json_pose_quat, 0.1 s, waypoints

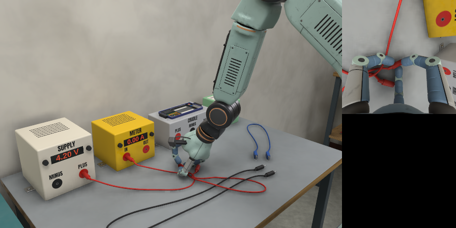R 520 33 7, 52 10 -85, 58 -77 26, 16, tips 0 -20 131, 12 7 133, -12 7 133. Base. Camera -104 636 514, 69 -62 -36, -67 -74 0
{"arm": {"position": [0.520, 0.033, 0.007], "rotation": [0.045, 0.901, 0.333, 0.275], "gripper": 0.016, "thumb": [0.000, -0.020, 0.131], "index": [0.012, 0.007, 0.133], "middle": [-0.012, 0.007, 0.133]}, "base": [0.000, 0.000, 0.000]}

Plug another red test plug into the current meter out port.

{"arm": {"position": [0.519, 0.033, 0.003], "rotation": [0.047, 0.901, 0.334, 0.271], "gripper": 0.000, "thumb": [0.000, -0.016, 0.131], "index": [0.007, 0.004, 0.130], "middle": [-0.007, 0.004, 0.129]}}
